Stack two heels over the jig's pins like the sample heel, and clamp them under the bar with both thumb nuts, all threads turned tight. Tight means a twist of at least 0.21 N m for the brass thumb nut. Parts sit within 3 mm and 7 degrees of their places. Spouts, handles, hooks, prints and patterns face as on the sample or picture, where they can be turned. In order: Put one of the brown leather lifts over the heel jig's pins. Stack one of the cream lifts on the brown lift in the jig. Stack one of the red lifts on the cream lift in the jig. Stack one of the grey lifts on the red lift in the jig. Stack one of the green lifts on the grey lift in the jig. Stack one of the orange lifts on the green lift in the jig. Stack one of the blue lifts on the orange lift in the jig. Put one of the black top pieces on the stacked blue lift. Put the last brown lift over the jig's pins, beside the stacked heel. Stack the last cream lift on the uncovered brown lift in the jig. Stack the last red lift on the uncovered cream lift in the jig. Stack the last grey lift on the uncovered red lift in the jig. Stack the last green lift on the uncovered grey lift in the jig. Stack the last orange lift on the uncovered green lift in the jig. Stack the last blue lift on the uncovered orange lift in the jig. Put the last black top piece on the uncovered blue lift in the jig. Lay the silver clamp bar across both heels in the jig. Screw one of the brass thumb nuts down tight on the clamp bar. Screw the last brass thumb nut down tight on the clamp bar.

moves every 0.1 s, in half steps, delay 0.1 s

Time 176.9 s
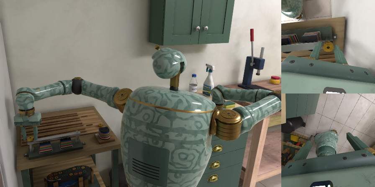C520 R605667558500600500587500451110e655603507 L368662515500600500402500479040e415610569

L500500500498432501500
L500498500500474500500
hold
L500498500500508500500
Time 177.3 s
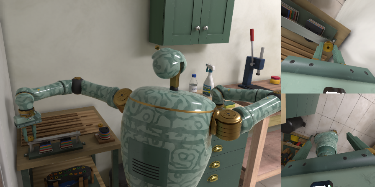C520 R605667558500600500587500451110e655603507 L368662515501600500425501433029e415610568

L500498500500548500494
L500498500500590500500
L500498500500610500500
L500498500502614499500
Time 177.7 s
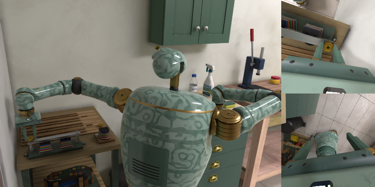C520 R605667558500600500587500451110e655603507 L368662515501600500408500461029e415610569

L500498500502616499500
L500498500502616499500
L500498500502614499500
L500498500502614499500
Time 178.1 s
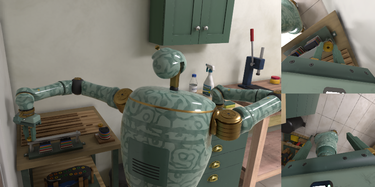C520 R605667558500600500587500451110e655603507 L368662515500600500409500542029e415610569

L500498500499616498500
L500498500499616498500
L500498500500616497500
L500498500500616497500
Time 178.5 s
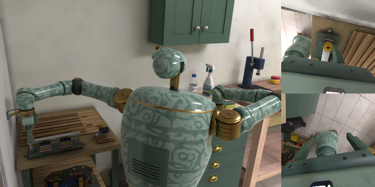C520 R605667558500600500587500451110e655603507 L368662515500600500461500592029e415611569

L499498498499616498500
L500498500500614500500
L500498500500614500500
L500498500499616498500
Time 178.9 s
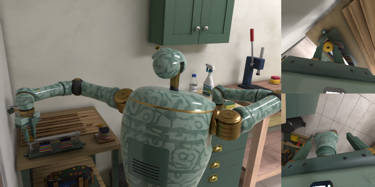C520 R605667558500600500587500451110e655603507 L368662515500600500552500586029e415611569

L500498500499616498500
L500498500500616500500
L500498500502616499500
L500498500502608499511
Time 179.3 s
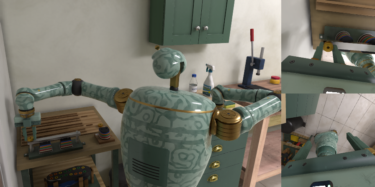C520 R605667558500600500587500451110e655603507 L368662515500600500598500519029e415612569

L500498500500568500500
L500498500499526498500
hold
hold
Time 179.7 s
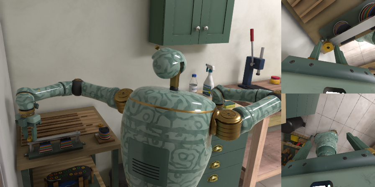C520 R605667558500600500587500451110e655603507 L367662515500600500595500467040e415612569

hold
hold
L502500499501454502500
L500500497501406502500
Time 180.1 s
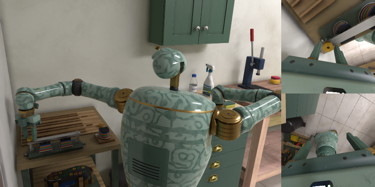C520 R605667558500600500587500451110e655603507 L368662515500600500596500470040e415612569

L499500498500386500500
L500500500500386500500
L500500500500384500500
L500500500500384500500
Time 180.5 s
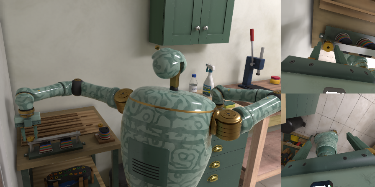C520 R605667558500600500587500451110e655603507 L367662515500600500592500540040e415612569

L500500500500386500500
L500500500500386503500
L502500499500384503500
L502500499500384500500
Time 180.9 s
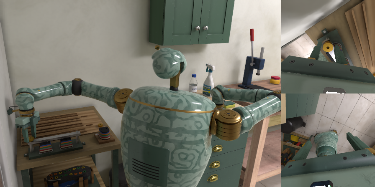C520 R605667558500600500587500451110e655603507 L367662515500600500521500598040e415611569

L499500498502384499500
L499500498500386500500
L500500500500386500500
L500500500500386500500
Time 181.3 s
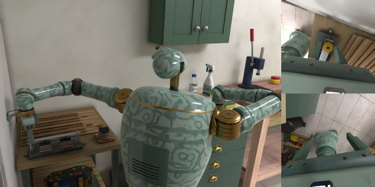C520 R605667558500600500587500451110e655603507 L367662515500600500442500581040e414611568

L502500499500384503500
L500500497498384501500
Re501500502 L500498500500384500500e502490499
L500500500501386502500
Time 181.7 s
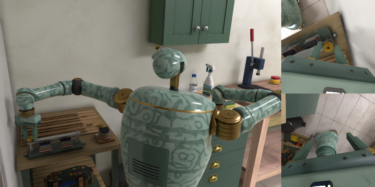C520 R605667558500600500587500451110e655603507 L368662514501600500401501510040e415611569

L500500500501386502500
L499498498498392501484
L499500498500432500500
L500500500500474500500
